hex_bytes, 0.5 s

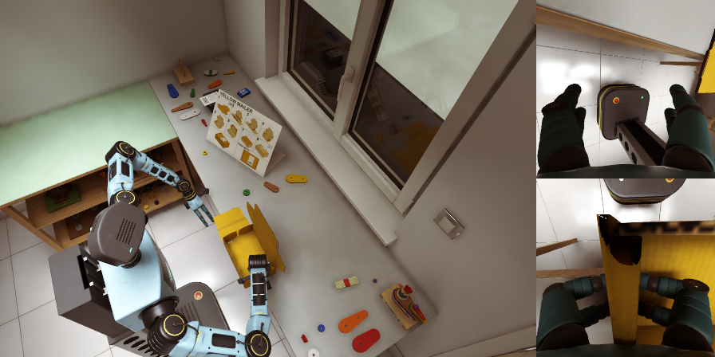R -39 1453 448, 0 100 1, -46 0 89, 4, tips 19 -11 106, 19 9 105, -19 9 105, -19 -10 105. L -320 1497 785, 38 87 -33, 49 -49 -72, 112, tips 19 66 131, 19 -66 131, -19 -67 131, -19 66 131. Base. Camera 2197, 0 83 56, 100 0 0

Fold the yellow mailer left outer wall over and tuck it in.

800800800800800800FFF8008008008008008008008008008008008008C29CB6C2800800800000800800800800800800800800800800800800800800800
